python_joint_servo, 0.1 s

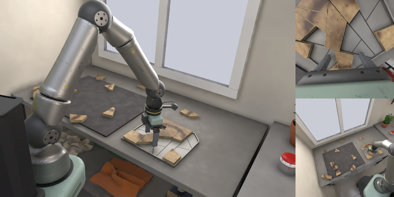R joints 31 26 -13 121 10 34 8, 354 -291 25, 0 0 -100, -87 -49 0, 92. Torso joints 532. Base. Camera -553 -440 685, 87 17 -46, 22 -97 6
arm.servo_j([0.548, 0.459, -0.232, 2.111, 0.180, 0.593, 0.148])
arm.gripper.move(0.092)
torso.move(0.532)
base.move(0.000, 0.000, 0.000)

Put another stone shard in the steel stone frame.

arm.servo_j([0.543, 0.442, -0.239, 2.108, 0.173, 0.613, 0.154])
